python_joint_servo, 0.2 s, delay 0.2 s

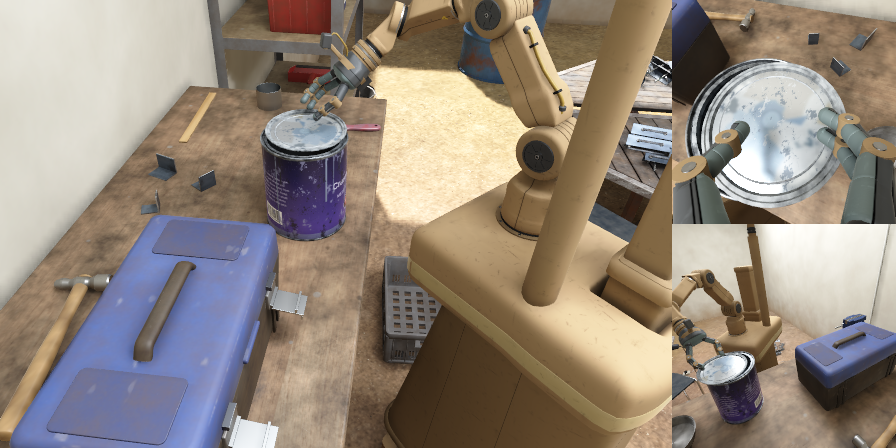R joints -4 30 86 39 68 -22, 455 193 233, 23 73 -65, 93 -35 -7, 56, tips 0 -36 122, 10 34 123, -10 34 123. Torso joints 503. Camera -313 736 690, 62 -48 -62, -61 -79 1
arm.servo_j([-0.075, 0.532, 1.494, 0.678, 1.181, -0.376])
arm.gripper.move(0.056)
arm.move_thumb(0.000, -0.036, 0.122)
arm.move_index(0.010, 0.034, 0.123)
arm.move_middle(-0.010, 0.034, 0.123)
torso.move(0.503)

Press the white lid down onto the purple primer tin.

arm.servo_j([-0.083, 0.551, 1.550, 0.740, 1.123, -0.430])
arm.gripper.move(0.057)
arm.move_index(0.010, 0.035, 0.123)
arm.move_middle(-0.010, 0.035, 0.123)
